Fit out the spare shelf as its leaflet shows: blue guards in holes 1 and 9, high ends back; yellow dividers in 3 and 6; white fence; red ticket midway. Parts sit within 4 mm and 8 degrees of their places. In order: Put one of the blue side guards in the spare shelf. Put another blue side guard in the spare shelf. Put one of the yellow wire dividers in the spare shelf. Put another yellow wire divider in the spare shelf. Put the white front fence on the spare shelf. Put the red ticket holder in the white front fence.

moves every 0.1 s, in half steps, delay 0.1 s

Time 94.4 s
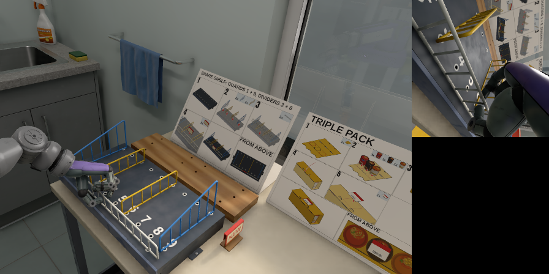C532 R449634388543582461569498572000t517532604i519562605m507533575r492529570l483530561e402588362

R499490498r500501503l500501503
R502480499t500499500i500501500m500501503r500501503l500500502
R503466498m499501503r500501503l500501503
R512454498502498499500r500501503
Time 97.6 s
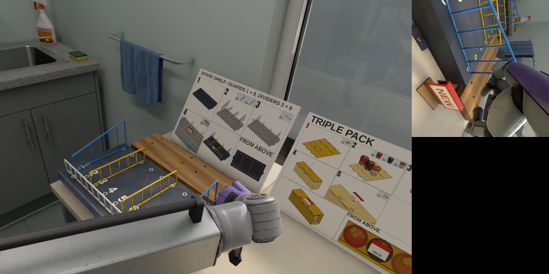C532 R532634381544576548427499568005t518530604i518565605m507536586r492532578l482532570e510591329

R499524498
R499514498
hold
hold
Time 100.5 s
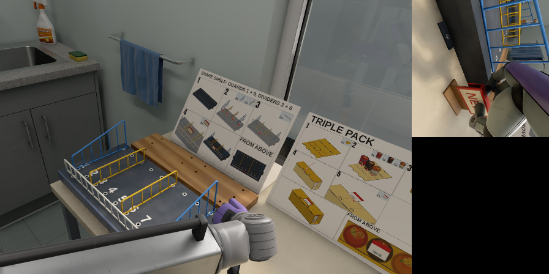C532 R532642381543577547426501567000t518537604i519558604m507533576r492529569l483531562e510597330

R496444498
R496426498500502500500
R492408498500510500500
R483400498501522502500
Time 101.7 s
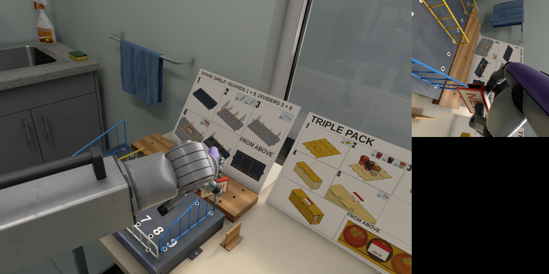C532 R511607379562577518473500596000t518537604i519557604m507533575r492529569l483531561e469567330

R420502497500540500500
R420504502500542500500
R421504503500540500500
R422502505500540500500
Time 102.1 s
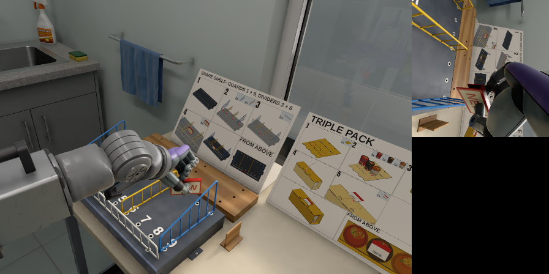C532 R497608378564577501497500600000t518537604i519557604m507533575r492529569l483531561e447568334

R422504508500540500500
R424504511500540500500
R426506515501542502500
R427504517501542502500
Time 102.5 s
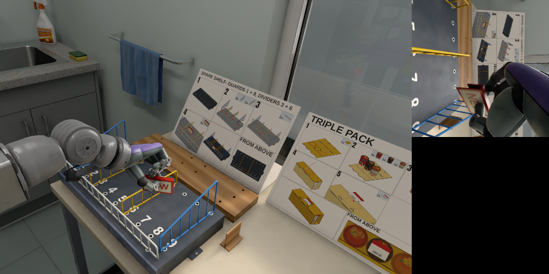C532 R479609380561577482528500596000t518537604i519557604m507533575r492529569l483531561e428569341

R426506519500542500500
R426506519500542500500
R427508521500542500500
R425512522500540500500
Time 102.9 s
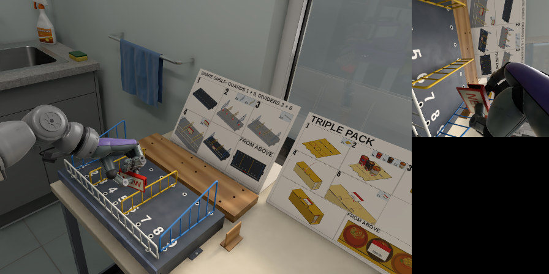C532 R466610383555577468551499586000t518537604i519557604m507533575r492529569l483531561e413571353

R425522522498536501500
R430536519498526501500
R448540514499516503500
R471538505
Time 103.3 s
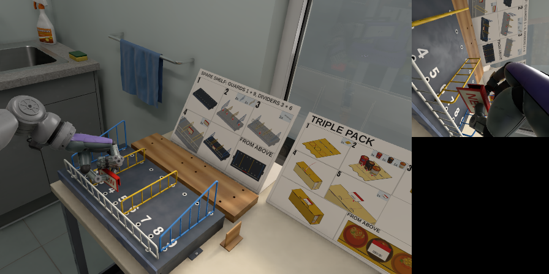C532 R450617387547577456569499572000t518537604i519557604m507533575r492529569l483531561e401576363

R487530501
R497520499
R500512500
hold
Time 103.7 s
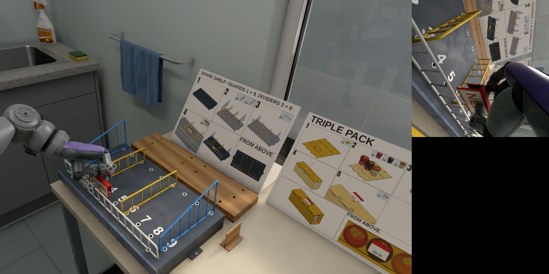C532 R449622388546577455570500571000t518537604i519557604m507533575r492529569l483531561e400579364

R501500497
hold
hold
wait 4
R502500499
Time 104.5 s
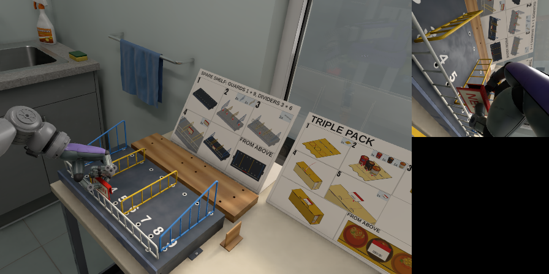C532 R449622388546577455570500572000t518537604i519557604m507533575r492529569l483531561e400579364

hold
hold
hold
R499502494500502500500
R496506493500504500500
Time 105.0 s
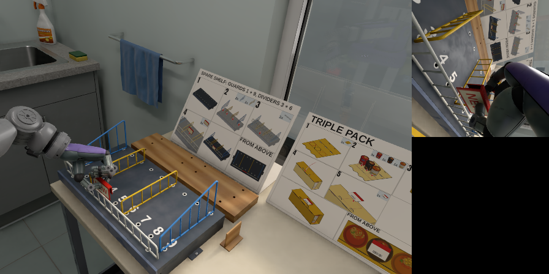C532 R449622388545577455570500571000t518537604i519557604m507533575r492529569l483531561e400580364

R497514495500504500500
R498520497500504500500
R501518497
R502512499
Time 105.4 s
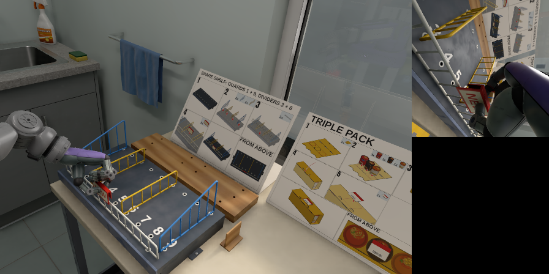C532 R448626387544577454572500569000t518537604i519557604m507533575r492529569l483531561e400583365

R502504499
hold
hold
R502502499
R502506499
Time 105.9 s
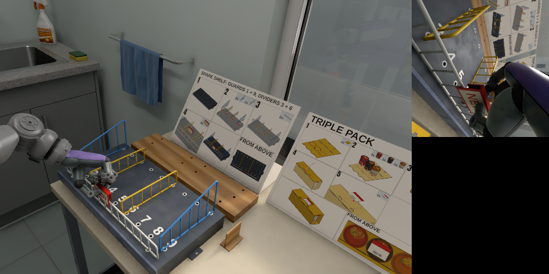C532 R448627387544577454572500569000t518537604i519557604m507533575r492529569l483531561e400584365

R502512499
R501516497
R502518499
R503518501
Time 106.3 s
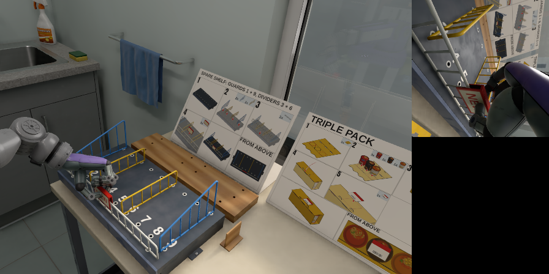C532 R449630387544577454572500569000t518537604i519557604m507533575r492529569l483531561e400586365

R503516501
R502512499
R502508499
hold
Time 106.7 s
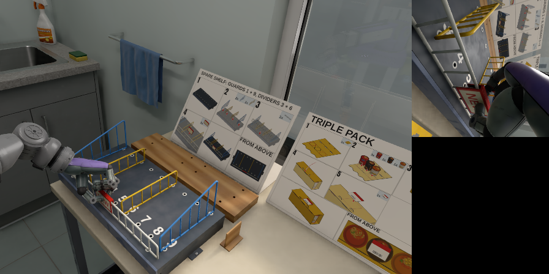C532 R449633388544577454572500569000t518537604i519557604m507533575r492529569l483531561e401589366

hold
R499500498
hold
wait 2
Ri500498499
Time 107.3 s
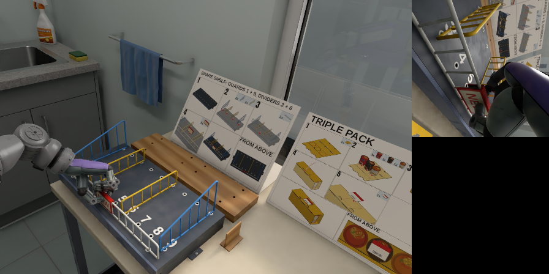C532 R449634388544577454572500569000t518537604i519557604m507533575r492529569l483531561e401589366

Rt500500499i500500499r500500501
Rt500499500i500501500r500500499
R501498497r500500499
Rt500498500i500501500r500500499
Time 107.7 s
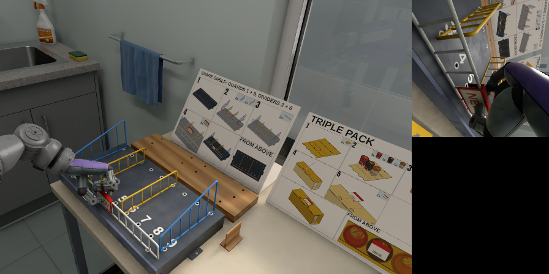C532 R449633388544577454572500569000t518536604i519559604m507533575r492529570l483531562e401589366

Rt500498500
Rt500495500i500504501
Rt500497500i499504501m500500502r500500501l500500501
Rm500501506r499501503l499501505
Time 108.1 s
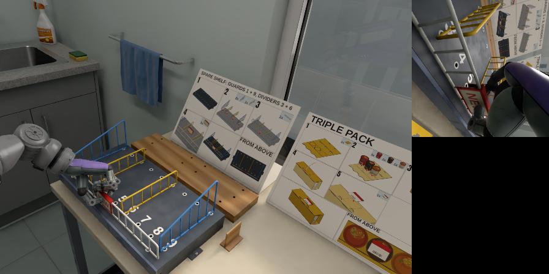C532 R449633388544577454572500569001t518532604i519563604m507533577r492529570l483531562e401589366

Rm500502508l499501506
R501494497t500497500i499503500m499502507r499501503l500501506
R501488497r500501503
R499476498t500498500m500501503r500501503l500501504
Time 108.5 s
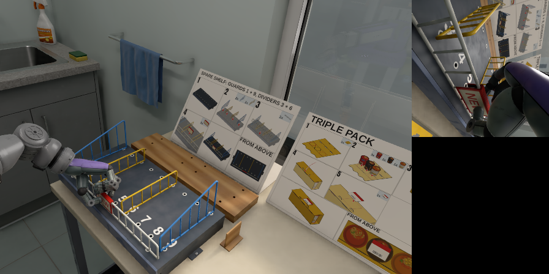C532 R449632388544577454572500569006t518529604i518566605m506535584r492531576l482532568e401588366

R499464498m500501502r500500502
R499446498m500501502r500500502
R501430497
R500416496
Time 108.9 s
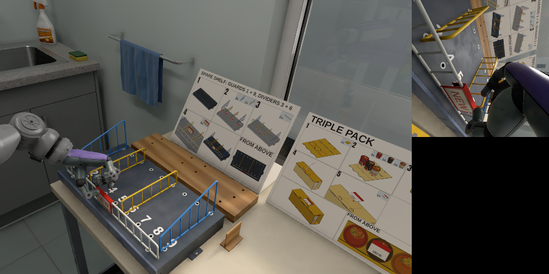C532 R449623388544577454572500569007t518529604i518566605m506536586r492531578l482532570e401580365

R498408497
R497412495
R497424495
R499444494
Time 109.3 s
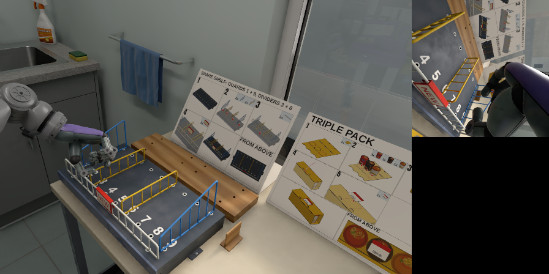C532 R448606387544577454572500569007t518529604i518566605m506536587r492531578l482532570e400566365

R500464496
R501480497
hold
hold
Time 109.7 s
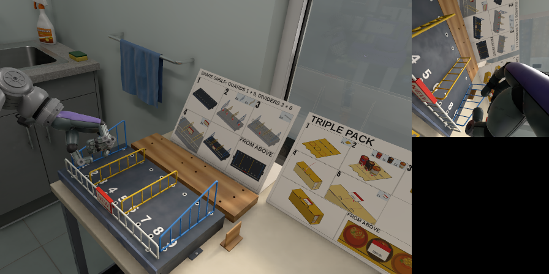C532 R448601387544577454572500569007t518529604i518566605m506536587r492531578l482532570e400562365

hold
hold
hold
hold
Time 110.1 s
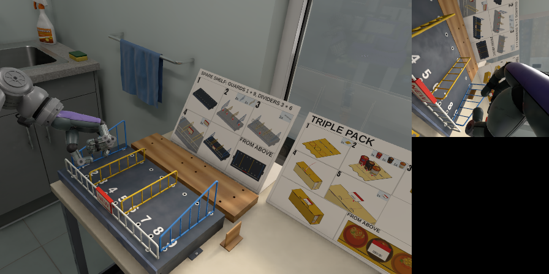C532 R448601387544577454572500569007t518529604i518566605m506536587r492531578l482532570e400563365

hold
hold
hold
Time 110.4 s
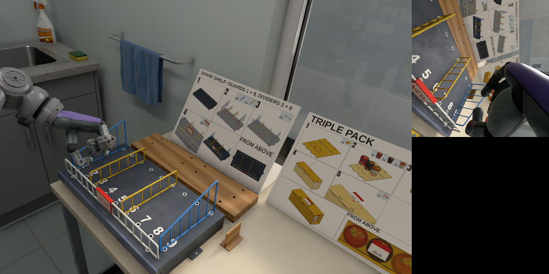C532 R448601387544577454572500569007t518529604i518566605m506536587r492531578l482532570e400563365

hold
hold
hold
hold
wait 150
done
